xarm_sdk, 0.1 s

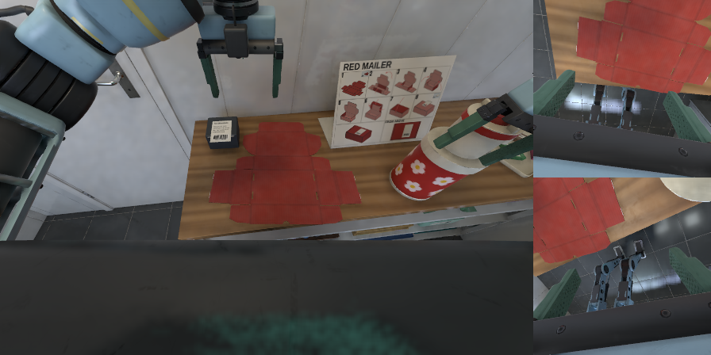R 390 -396 289, 6 28 -96, -13 -95 -28, 110. L 497 44 350, 0 0 -100, 0 -100 0, 110. Base. Head 0 57. Camera 154 0 556, 54 0 -84, 0 -100 0
right.set_servo_cartesian([389.6, -395.5, 289.5, -163.7, -0.9, -8.3])
right.set_gripper_position(850)
left.set_servo_cartesian([496.8, 43.6, 350.2, -180.0, -0.1, 0.1])
left.set_gripper_position(850)
base.move(0.0, 0.0, 0.0)
head.move(0.1, 57.3)

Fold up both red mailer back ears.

right.set_servo_cartesian([393.7, -384.1, 294.6, -166.2, -1.2, -5.8])
left.set_servo_cartesian([496.8, 43.7, 350.0, -180.0, -0.1, 0.1])
base.move(0.0, 0.1, 0.0)
